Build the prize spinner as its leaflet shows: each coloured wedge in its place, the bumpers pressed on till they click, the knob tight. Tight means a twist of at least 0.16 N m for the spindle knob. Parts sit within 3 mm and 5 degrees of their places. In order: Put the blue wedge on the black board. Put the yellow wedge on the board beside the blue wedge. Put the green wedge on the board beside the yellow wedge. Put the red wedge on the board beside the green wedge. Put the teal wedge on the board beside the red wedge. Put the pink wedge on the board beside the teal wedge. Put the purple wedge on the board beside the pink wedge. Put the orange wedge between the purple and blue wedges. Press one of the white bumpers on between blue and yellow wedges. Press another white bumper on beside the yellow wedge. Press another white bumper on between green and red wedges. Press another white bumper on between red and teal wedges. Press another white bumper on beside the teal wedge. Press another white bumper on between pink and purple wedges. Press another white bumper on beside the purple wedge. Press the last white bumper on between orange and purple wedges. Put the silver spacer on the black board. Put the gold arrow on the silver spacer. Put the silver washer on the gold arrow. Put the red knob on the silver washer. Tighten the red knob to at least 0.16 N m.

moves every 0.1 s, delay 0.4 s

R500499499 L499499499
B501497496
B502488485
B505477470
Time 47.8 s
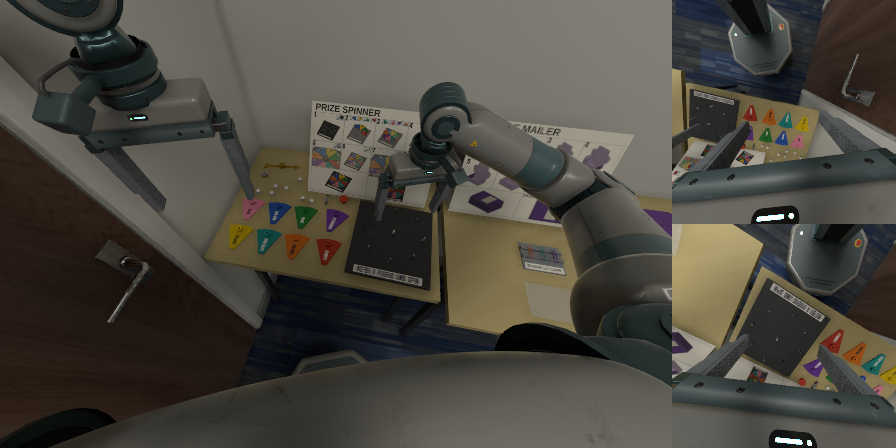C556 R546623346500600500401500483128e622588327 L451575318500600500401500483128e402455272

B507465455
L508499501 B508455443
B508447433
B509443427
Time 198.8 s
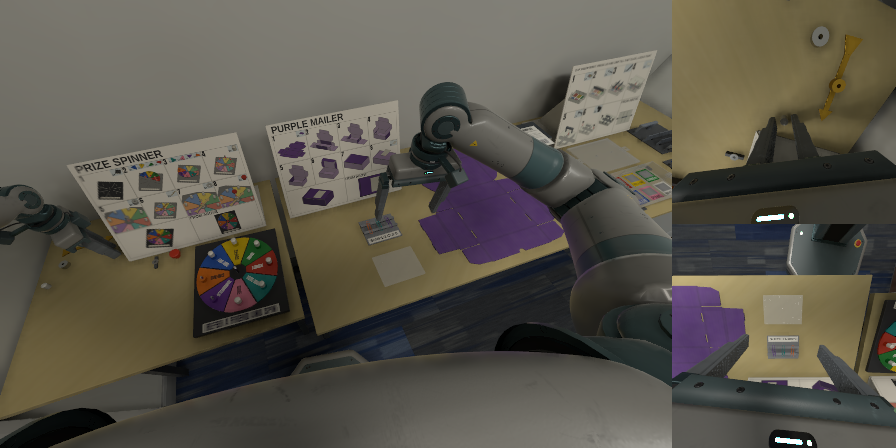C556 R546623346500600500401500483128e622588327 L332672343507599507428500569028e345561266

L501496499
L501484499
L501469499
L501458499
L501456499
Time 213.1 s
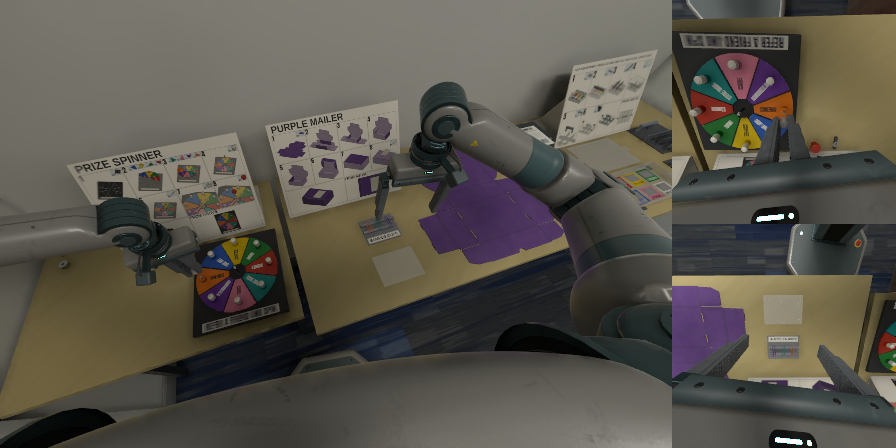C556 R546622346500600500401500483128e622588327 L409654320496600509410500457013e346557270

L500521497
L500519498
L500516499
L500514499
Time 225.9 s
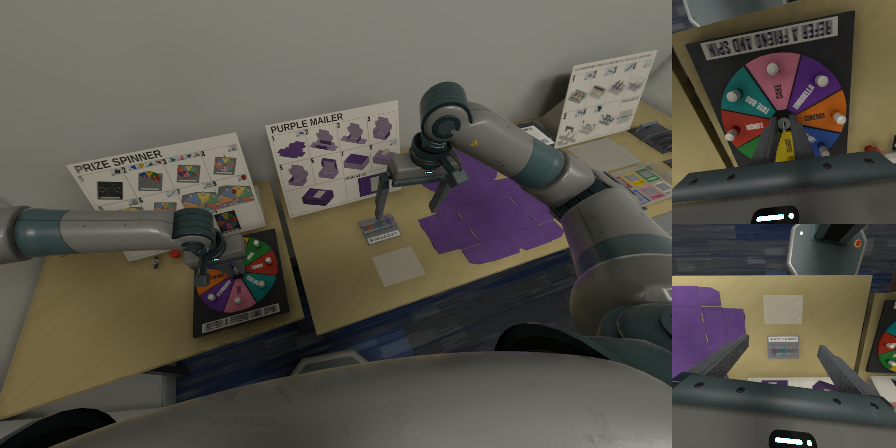C556 R546622346500600500401500483128e622588327 L432668326498600510403500474021e360568291

hold
hold
L500492499
L500479499
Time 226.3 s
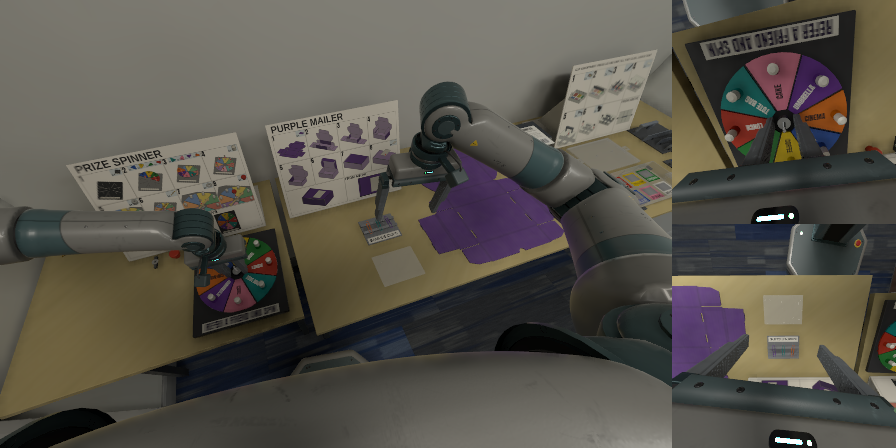C556 R546622346500600500401500483128e622588327 L432668326498600510403500474036e360568291

L490468500
L471462501501501501500e479469480
L449467501501502501500
L431478502502503501500
L421490502502503500505
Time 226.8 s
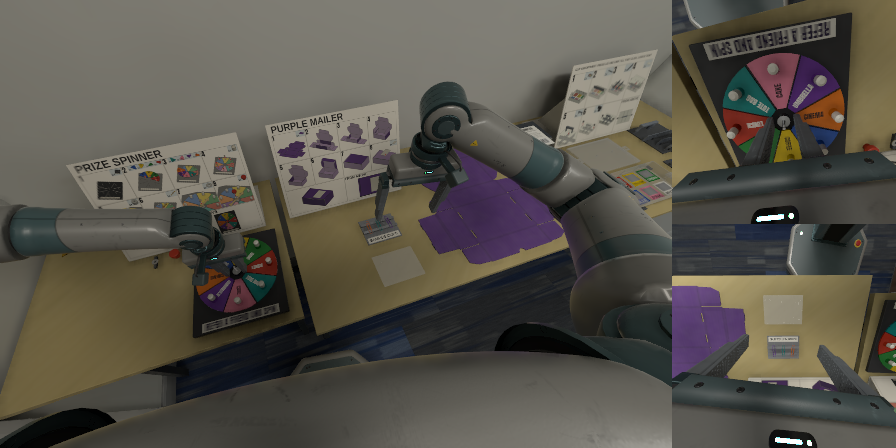C556 R546622346500600500401500483128e622588327 L432665326498600510403500474036e360567291

L416497503503503501500
L415499503503503501500e475484442
L415499504503504501497
L415498504503504501500
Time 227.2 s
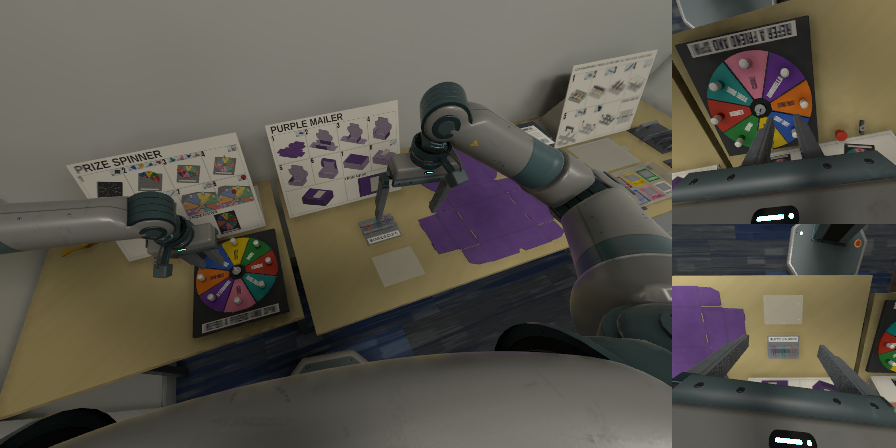C556 R546622346500600500401500483128e622588327 L415655327497599511403500476036e351558281

L415499503503504501500
L415498503504504502500
L415499503504505502500
L415499504504505502500
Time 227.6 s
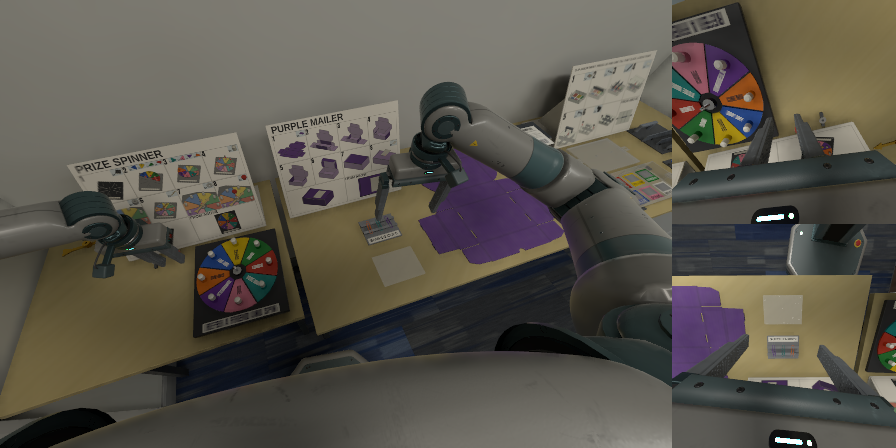C556 R546623346500600500401500483128e622588327 L388655328498599514402500480038e342553261

L415499505504505501500e497496483
L416498507504504501500
L415498508504504501500
L416498511503504501500
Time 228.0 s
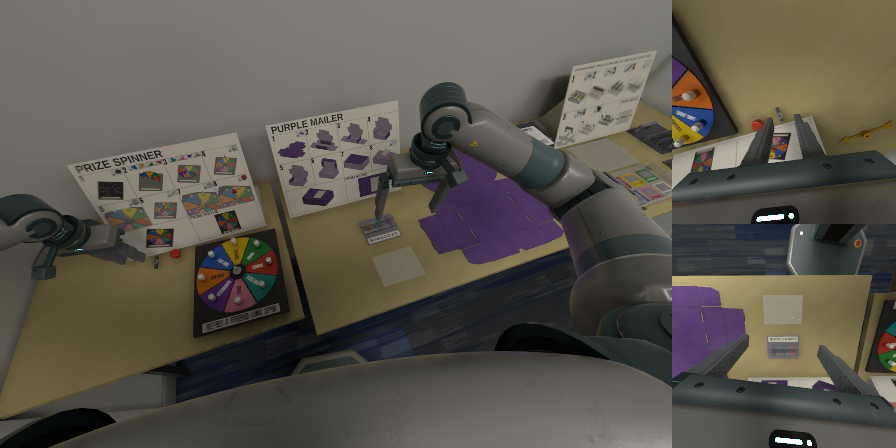C556 R546623346500600500401500483128e622588327 L360655330498598518401500485038e339551246

L417498516503504502500
L429503528503503502500
L446512543503503502500
L466522548e520527568
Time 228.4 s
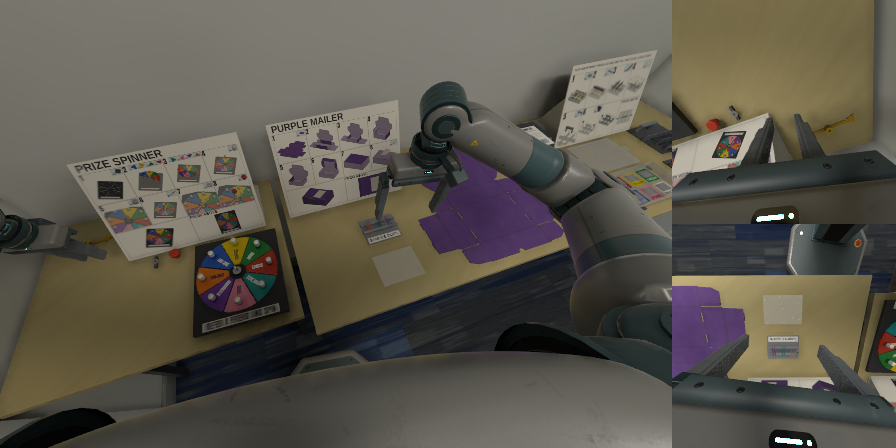C556 R546622346500600500401500483128e622588327 L332655332499598522400501490038e338550241

L481528542e523529561
L491525528501501501500e519524545
L498516513
hold
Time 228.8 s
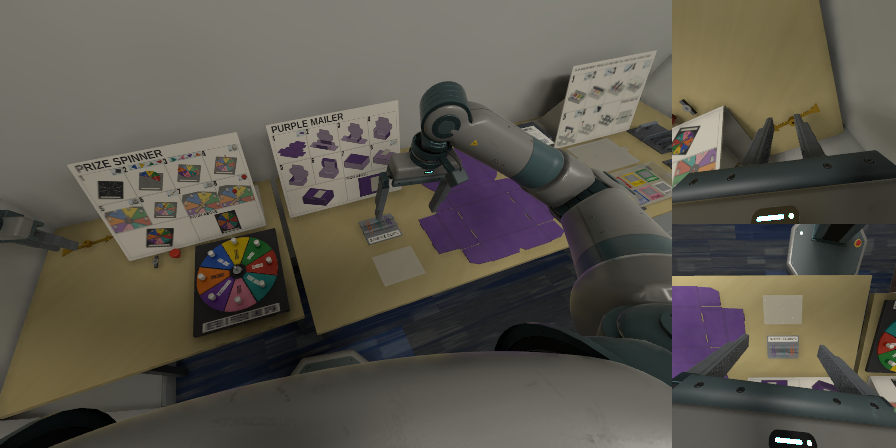C556 R546622346500600500401500483128e622588328 L310657342499597525400501494038e340554251

hold
hold
hold
hold
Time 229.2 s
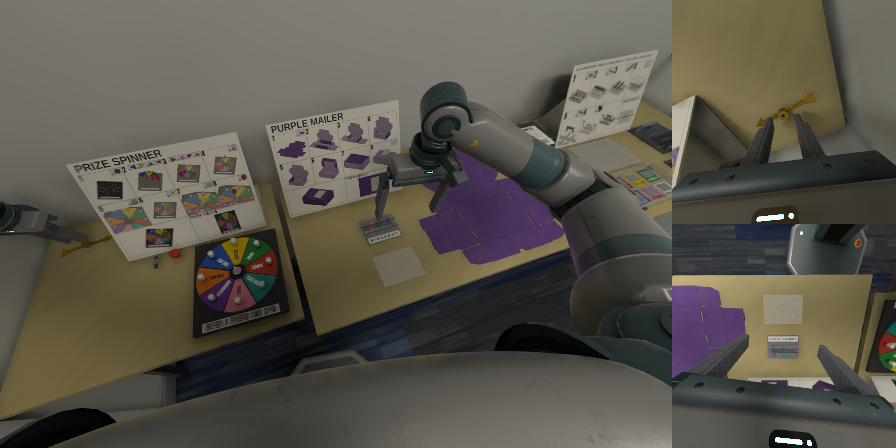C556 R546622346500600500401500483128e622588327 L306665350499597525400501495038e346561266

hold
L502498500
hold
L502497500
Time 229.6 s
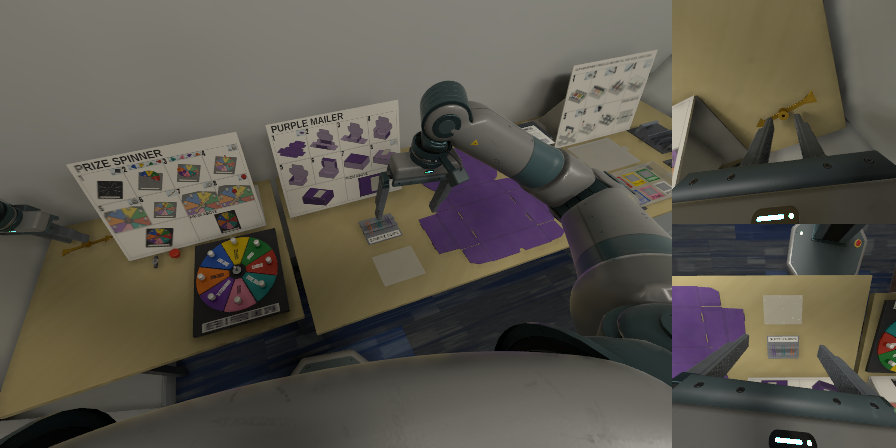C556 R546622346500600500401500483128e622588327 L306665351499597526400500495038e346562267

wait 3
L501507499
L501515498500499501500
L502520498
L502519499
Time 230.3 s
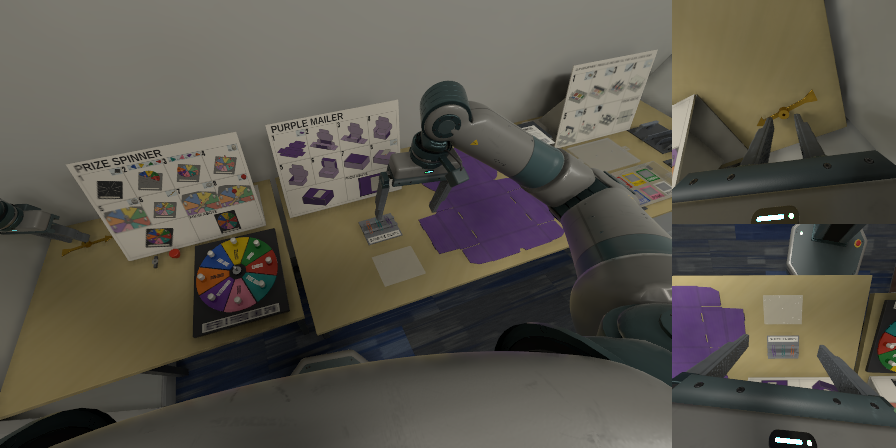C556 R546622346500600500401500483128e622588327 L306665351499597526400500495038e346561267

hold
L501505499500500500462
hold
hold
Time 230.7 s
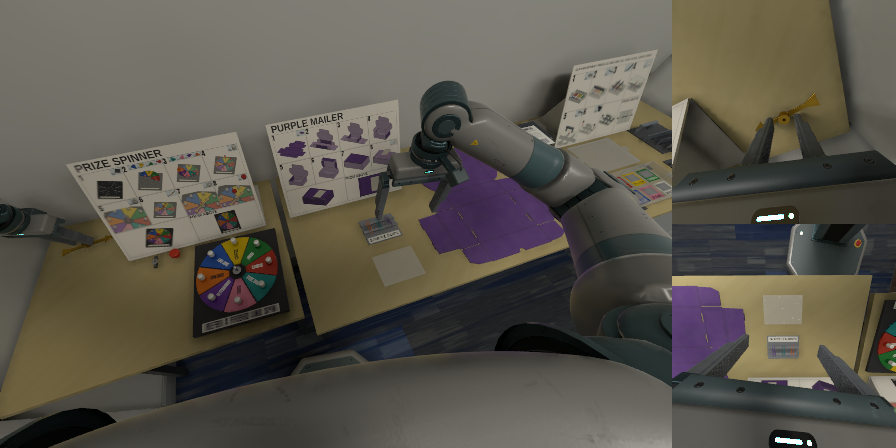C556 R546622346500600500401500483128e622588327 L306669351498597526400500495038e347564268

hold
L502496499
L502483499
L502468499
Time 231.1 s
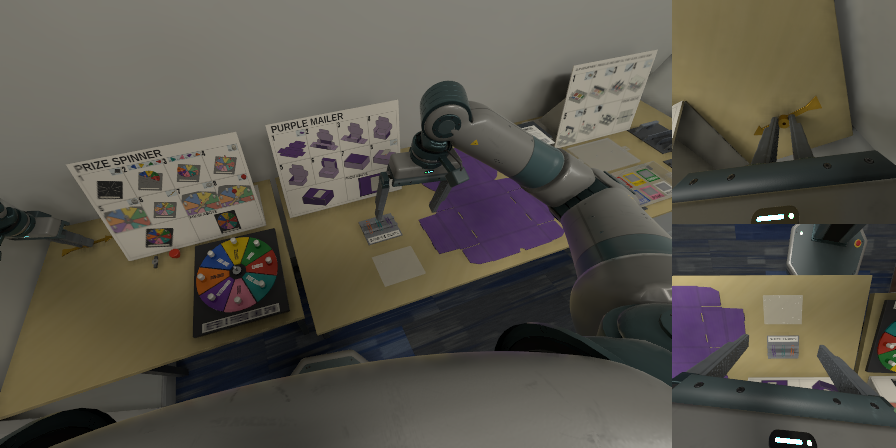C556 R546622346500600500401500483128e622588327 L306672351498597526400500495019e348566270

L507456498
L511456496
L512468496
hold
hold
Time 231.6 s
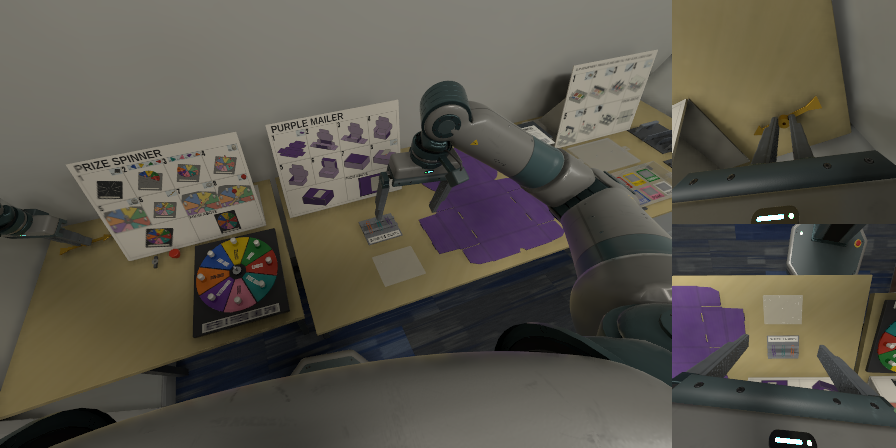C556 R546622346500600500401500483128e622588327 L306668351498597526400499495019e347564268

hold
hold
hold
L505490487501498500500e495489488
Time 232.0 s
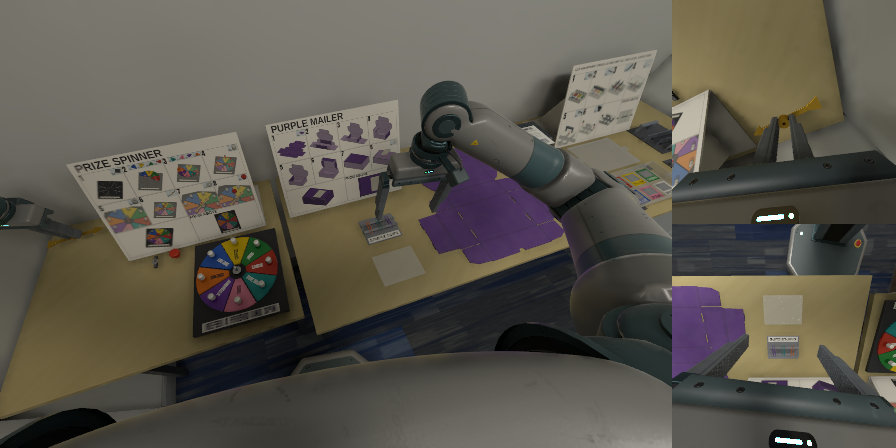C556 R546622346500600500401500483128e622588328 L309657350498597526400499495019e343557262

L509483473501496500500e489482471
L516477452500493500500
L524477436500490500500
L535483429500488500500
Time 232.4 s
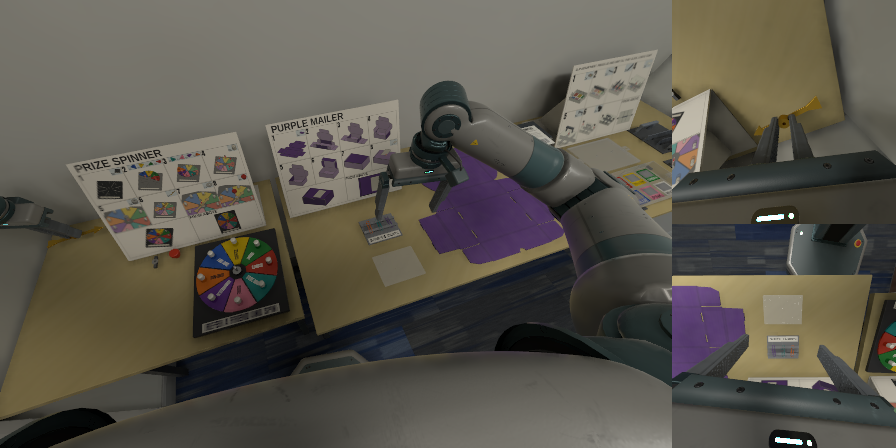C556 R546622346500600500401500483128e622588327 L309657350498597525400500495019e343557262

L547489432500486499500
L564495449500484499500
L577498467500483499500
L587499484500482499500
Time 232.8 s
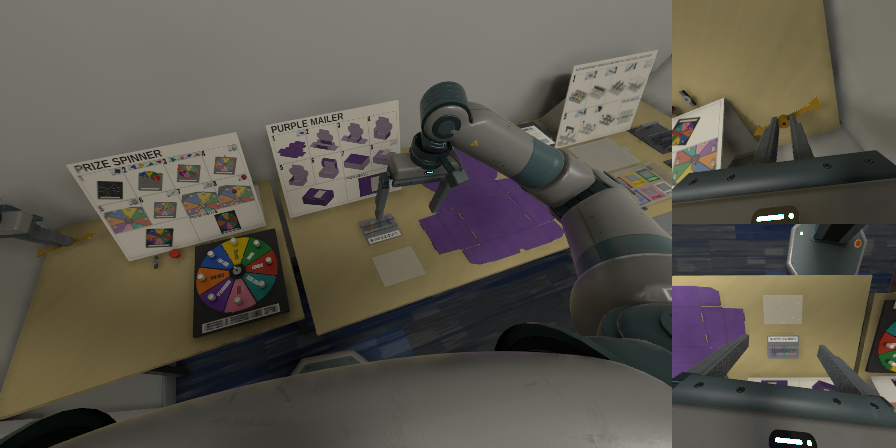C556 R546622346500600500401500483128e622588327 L313652338496597526401499488019e339550247

L590499493499481499500
L591499499500481499500e501503535
L591499502500481499500e502503547
L591499505500481499500e505504561
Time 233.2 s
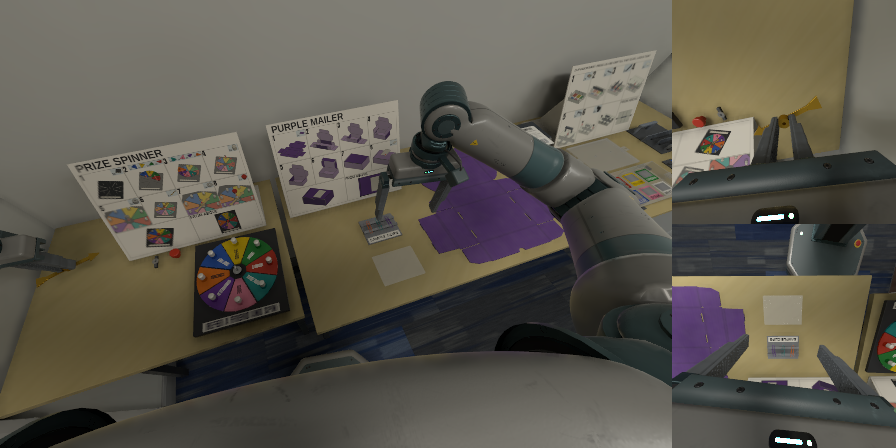C556 R546622347500600500401500483128e622588328 L334649320491596525405499469019e337548226

L590498507500481499500
L590499508500481500500
L590499508500482500500
L591499508500483500500e532519592
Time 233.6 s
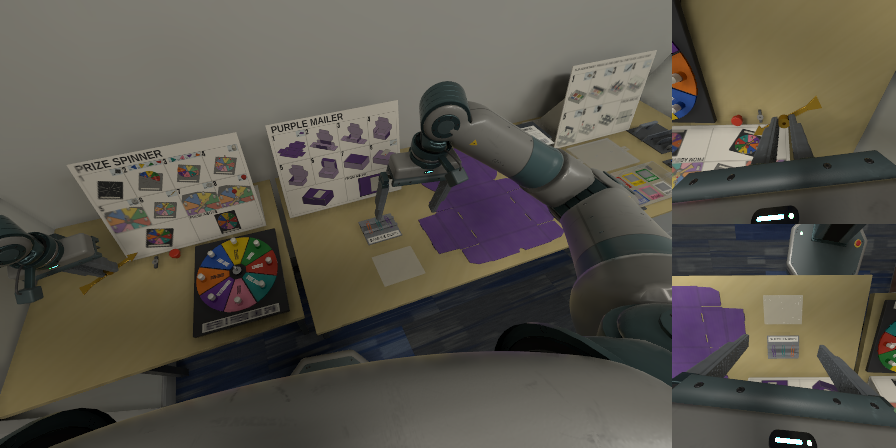C556 R546622346500600500401500483128e622588328 L359650319486596523413499451019e337549233

L590499508500484499500e541518593
L589499508500485499500
L585501507500487499500
L573502506500491500500
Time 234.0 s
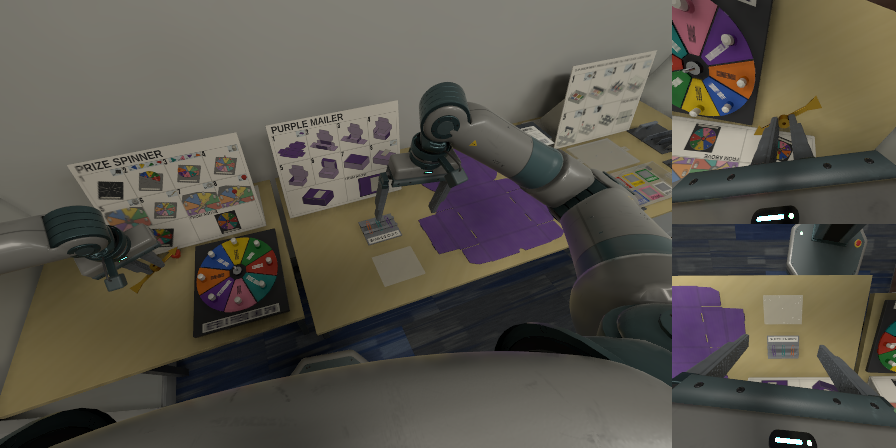C556 R546623346500600500401500483128e622588327 L388650322482596519425499434019e341553257

L557502504e543517551
L535501502e528509531
L517500500501499499500
hold
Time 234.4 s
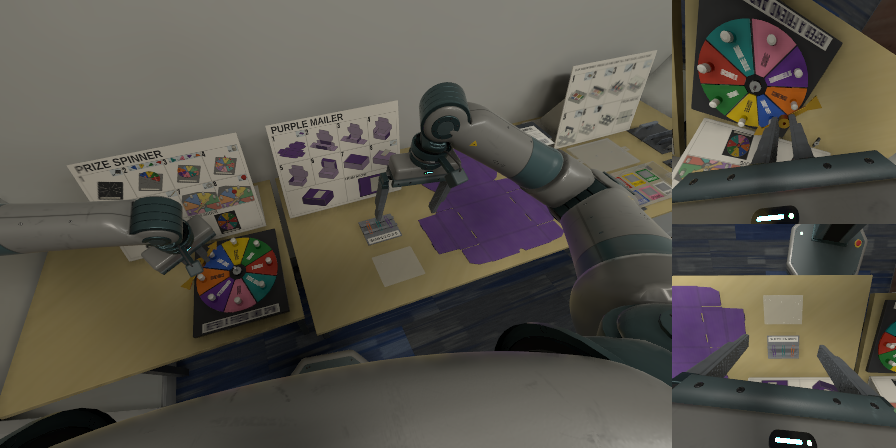C556 R546623346500600500401500483128e622588327 L417650325479597516437499422019e355560287

hold
hold
hold
hold
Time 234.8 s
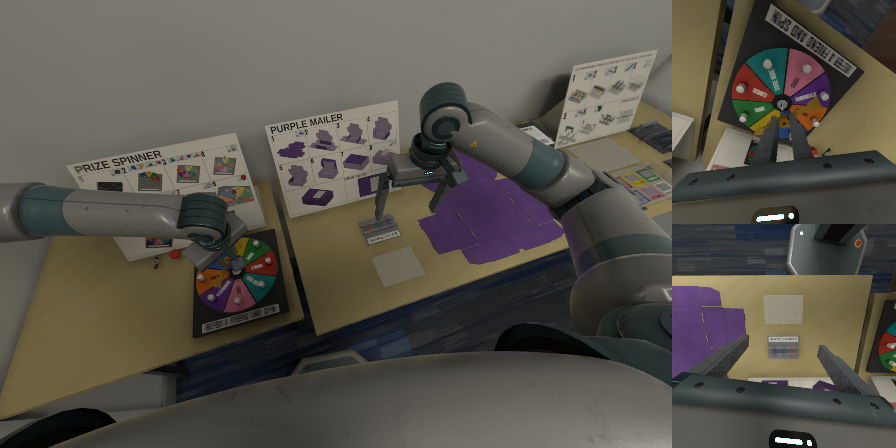C556 R546623346500600500401500483128e621588327 L432651326478596515441499419019e366564300

hold
L499500499
hold
hold
L499499499
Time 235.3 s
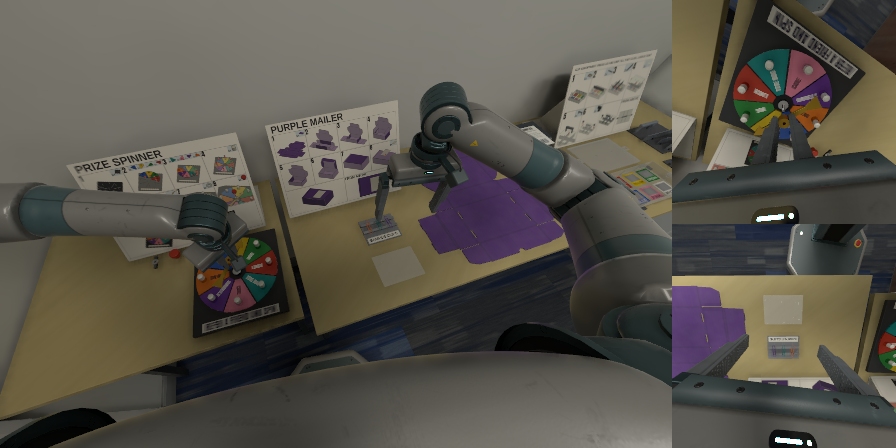C556 R546622346500600500401500483128e622588327 L432651326479597515441500419019e366564300

hold
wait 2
L500508499
L500516499
L500521498499500500500
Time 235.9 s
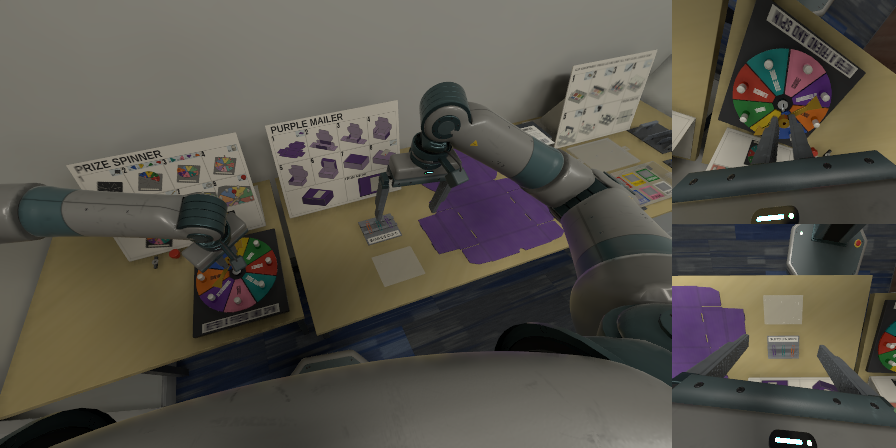C556 R546622346500600500401500483128e622588327 L432651326479596515441500419019e366564299

L500519499
L500516499
L501515499
L500518499e503509500
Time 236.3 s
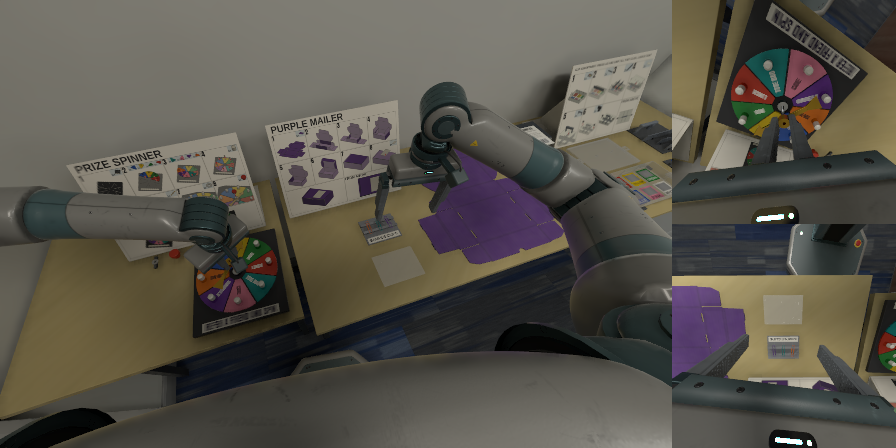C556 R546622346500600500401500483128e622588327 L432654326479597515441500419019e366565299

L500521499e503510500
L500517498
hold
L500502499
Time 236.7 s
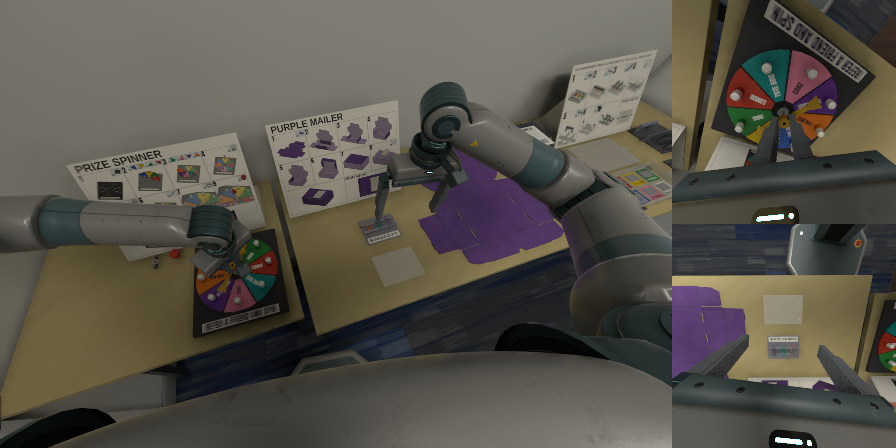C556 R546622346500600500401500483128e622588327 L432660326479597514441499419019e367569299

hold
hold
L500500499500500500517
hold
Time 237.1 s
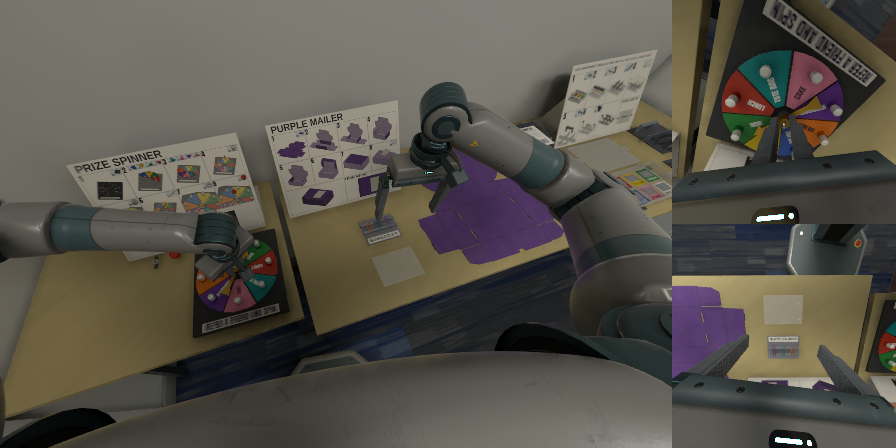C556 R546623346500600500401500483128e622588327 L432665326479597515441499419019e368572299

hold
hold
L500492499
L499481499
L487472501500503499500
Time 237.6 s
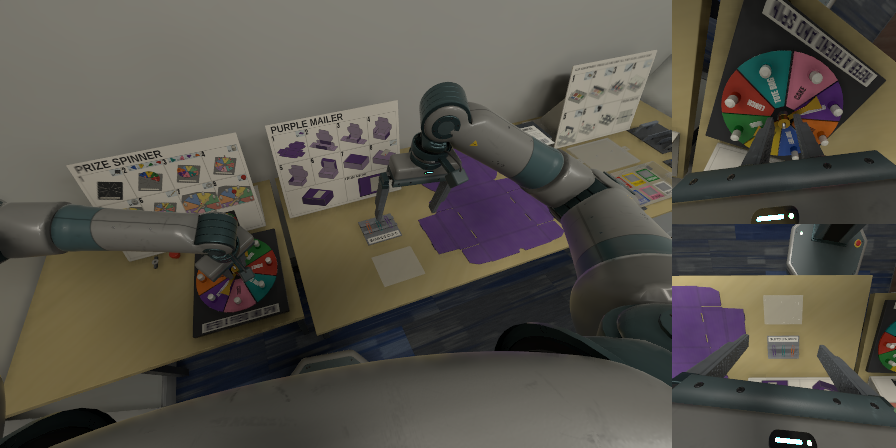C556 R546623346500600500401500483128e622588327 L432665326479597515441499419036e368572299

L466471504498507497500
L445477507496513495494e454463452
L429486509495517494500e450463439
L423494509494521493500e455466436
L420498510493523493500
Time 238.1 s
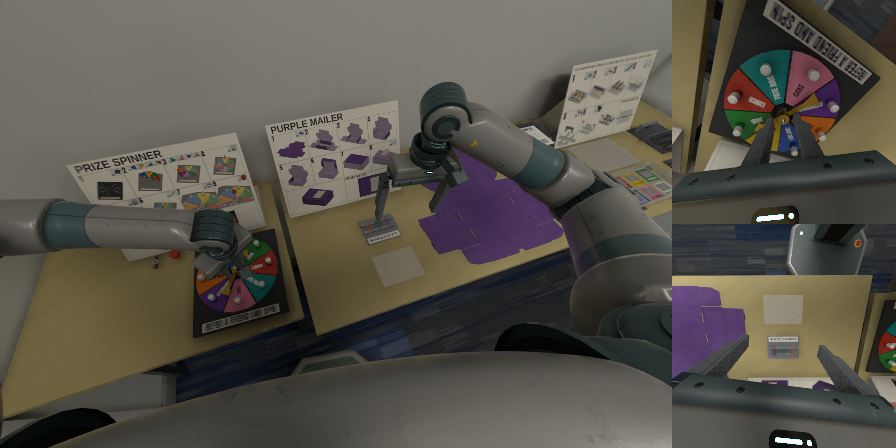C556 R546623346500600500401500483128e622588327 L431661326479597515441499420036e366570298

L421500510492524494500
L421501511492524494500
L423507510493523495500
L427516509493521496500
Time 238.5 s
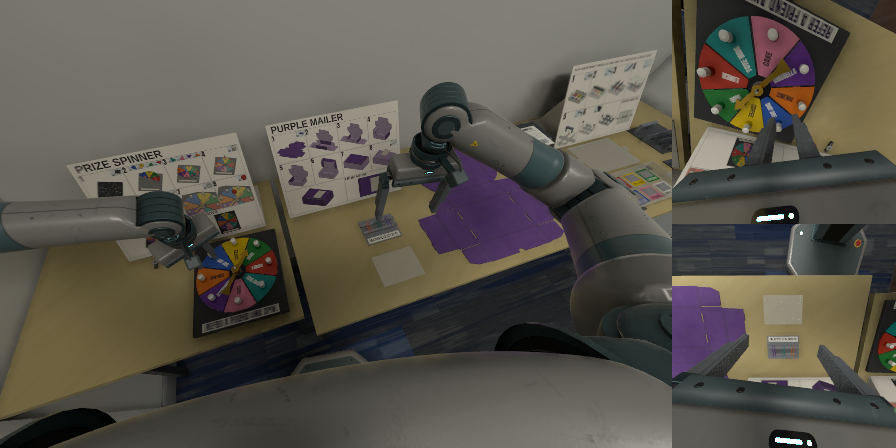C556 R546622346500600500401500483128e622588327 L411655329487598513428499431030e351558281

L438522508495517498500e499502497
L453525506496512499500
L470520504
L485512501
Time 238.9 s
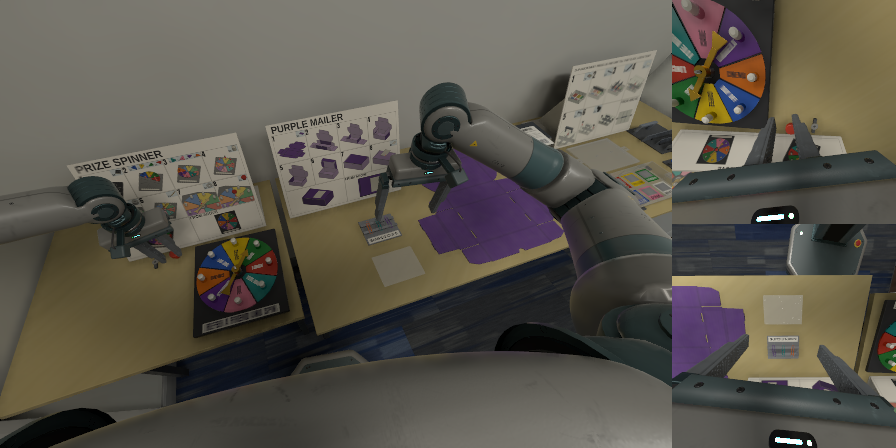C556 R546623346500600500401500483128e622588327 L385656333497600505412500452030e344553265

L494504499
hold
hold
hold
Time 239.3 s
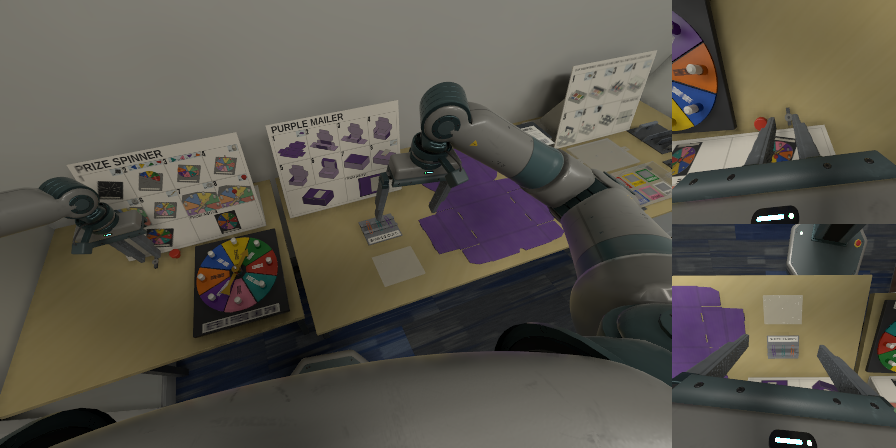C556 R546622346500600500401500483128e622588327 L368664335501600500406501467030e344554265

hold
hold
hold
L502499500
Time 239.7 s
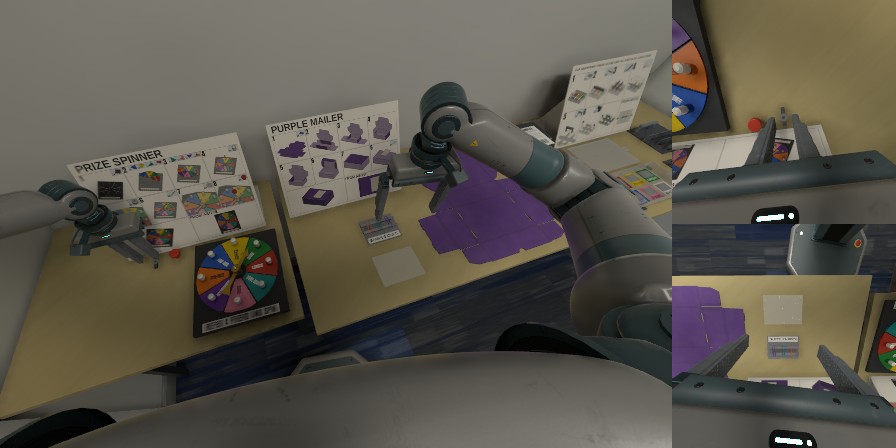C556 R546622346500600500401500483128e622588327 L366665335500600500406500467030e344554265

hold
hold
L501498499
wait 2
L501508499500501500500
